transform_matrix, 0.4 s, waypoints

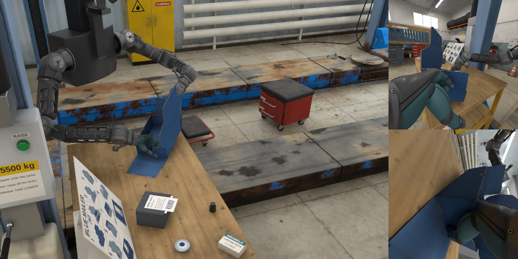R 590 -144 840, 71 21 -67, -31 95 -3, 0, tips 15 36 124, 20 49 125, 4 50 124, -12 48 120. L 433 134 956, -42 -50 -76, -63 76 -16, 75, tips 15 -2 124, 21 -92 126, 4 -93 125, -13 -92 122. Base. Camera 1613 -1296 1879, -49 71 -51, 82 57 1
right matrix: -0.631 -0.315 0.709 0.590 -0.232 0.949 0.214 -0.144 -0.740 -0.029 -0.672 0.840; gripper: 0.000; thumb: 0.015 0.036 0.124; index: 0.020 0.049 0.125; middle: 0.004 0.050 0.124; ring: -0.012 0.048 0.120
left matrix: -0.659 -0.627 -0.416 0.433 -0.408 0.762 -0.503 0.134 0.632 -0.162 -0.758 0.956; gripper: 0.075; thumb: 0.015 -0.002 0.124; index: 0.021 -0.092 0.126; middle: 0.004 -0.093 0.125; ring: -0.013 -0.092 0.122
base: 0.000 0.000 0.000

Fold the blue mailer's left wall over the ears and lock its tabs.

right matrix: -0.621 -0.318 0.717 0.589 -0.232 0.948 0.219 -0.143 -0.749 -0.030 -0.662 0.836; thumb: 0.016 0.065 0.110; index: 0.018 0.028 0.113; middle: 0.005 0.049 0.123; ring: -0.011 0.046 0.119
left matrix: -0.672 -0.659 -0.336 0.405 -0.335 0.676 -0.656 0.181 0.660 -0.328 -0.676 0.918; gripper: 0.063; thumb: 0.016 -0.013 0.125; index: 0.021 -0.087 0.126; middle: 0.004 -0.089 0.125; ring: -0.013 -0.091 0.122
